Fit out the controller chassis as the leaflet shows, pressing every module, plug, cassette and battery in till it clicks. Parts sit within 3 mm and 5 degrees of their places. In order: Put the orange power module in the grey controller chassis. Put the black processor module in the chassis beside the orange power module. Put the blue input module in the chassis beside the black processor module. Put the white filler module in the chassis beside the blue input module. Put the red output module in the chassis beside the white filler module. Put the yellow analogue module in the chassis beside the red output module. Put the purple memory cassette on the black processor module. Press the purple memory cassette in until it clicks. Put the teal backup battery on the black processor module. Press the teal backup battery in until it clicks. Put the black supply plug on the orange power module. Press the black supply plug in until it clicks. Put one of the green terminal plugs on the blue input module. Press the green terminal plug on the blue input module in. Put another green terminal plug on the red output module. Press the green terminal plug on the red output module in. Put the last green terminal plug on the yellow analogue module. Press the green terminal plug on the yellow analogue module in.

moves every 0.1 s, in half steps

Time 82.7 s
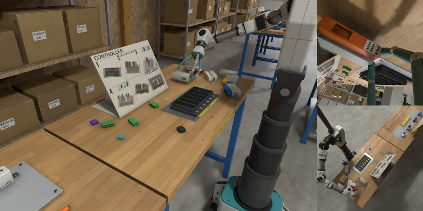C529 R550622577466573441584496446085t500393695i516513699m485512700e655542589

R481394435493514490500
R476398421487528479500e515456511
R474412413480540469500e510462509
R476430417476548465500e502468508
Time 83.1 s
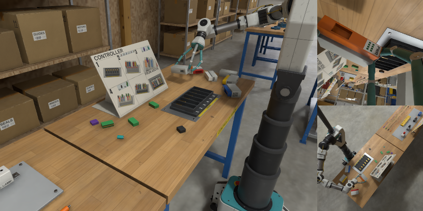C529 R546606564465573441572481434085t500393695i516512699m485512700e657535591

R478446423474552461500
R480456429474554461500
R480462431472554459500
R481466433472554461500
